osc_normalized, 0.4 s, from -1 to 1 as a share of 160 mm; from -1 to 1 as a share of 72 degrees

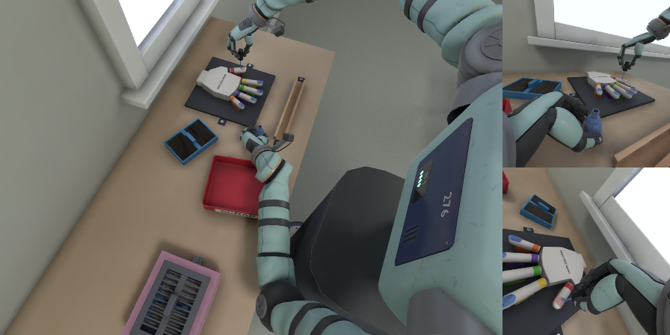R 581 -391 889, 0 0 -100, 82 57 0, 9, tips 11 26 105, 20 46 105, 5 49 105. L 417 -193 823, 2 -78 -63, -100 -4 1, 25, tips 13 -19 104, 19 -56 106, 3 -56 105. Base. Camera 268 227 1513, 15 -40 -90, -90 -44 5

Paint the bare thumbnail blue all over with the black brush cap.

[-0.056, -0.034, 0.002, 0.000, 0.000, 0.000, 1.00, 0.000, 0.000, 0.000, 0.000, 0.000, 0.000, 0.000, 0.000, 0.000, 0.000, 0.000, 0.000, 0.000, 0.000, 0.000, 0.74, 0.000, 0.000, 0.000, 0.000, 0.000, 0.000, 0.000, 0.000, 0.000, 0.000, 0.000, 0.000]
